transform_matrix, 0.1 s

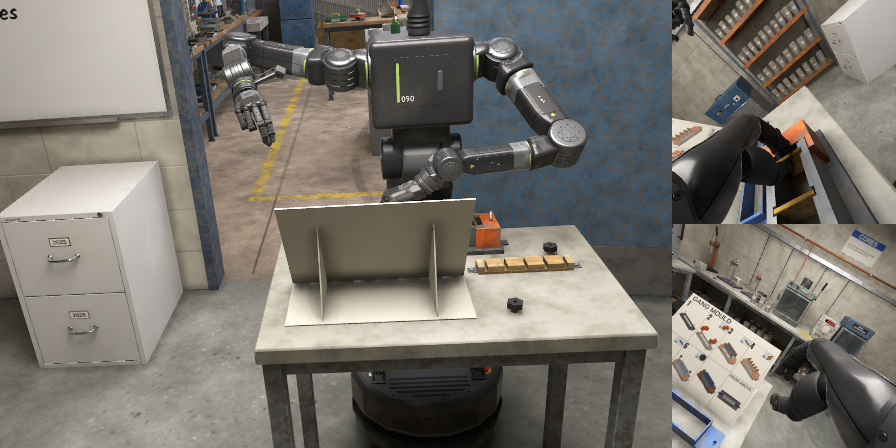R 360 -399 347, 37 26 -89, 89 16 42, 27, tips 14 26 125, 23 68 126, 6 67 125, -10 40 66, -21 39 59. L 287 -110 72, 1 -24 -97, -1 97 -24, 1, tips 15 -40 124, 24 -56 126, 6 -56 125, -10 -43 56, -22 -41 51. Base. Camera 1844 -164 765, -91 -5 -40, -3 100 -7
right matrix: -0.252 0.893 0.373 0.360 0.952 0.159 0.261 -0.399 0.174 0.420 -0.891 0.347; gripper: 0.027; thumb: 0.014 0.026 0.125; index: 0.023 0.068 0.126; middle: 0.006 0.067 0.125; ring: -0.010 0.040 0.066; little: -0.021 0.039 0.059
left matrix: -1.000 -0.010 0.012 0.287 -0.012 0.970 -0.245 -0.110 -0.009 -0.245 -0.970 0.072; gripper: 0.001; thumb: 0.015 -0.040 0.124; index: 0.024 -0.056 0.126; middle: 0.006 -0.056 0.125; ring: -0.010 -0.043 0.056; little: -0.022 -0.041 0.051
base: 0.000 0.000 0.000

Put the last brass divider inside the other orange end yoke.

right matrix: -0.252 0.893 0.372 0.361 0.952 0.160 0.260 -0.399 0.173 0.420 -0.891 0.347; thumb: 0.015 0.026 0.125; index: 0.023 0.068 0.125; middle: 0.005 0.067 0.126; ring: -0.010 0.040 0.065
left matrix: -1.000 -0.010 0.010 0.286 -0.012 0.971 -0.240 -0.110 -0.007 -0.240 -0.971 0.067; gripper: 0.000; thumb: 0.017 -0.057 0.118; index: 0.022 -0.048 0.123; middle: 0.006 -0.048 0.122; ring: -0.011 -0.042 0.056; little: -0.021 -0.041 0.052
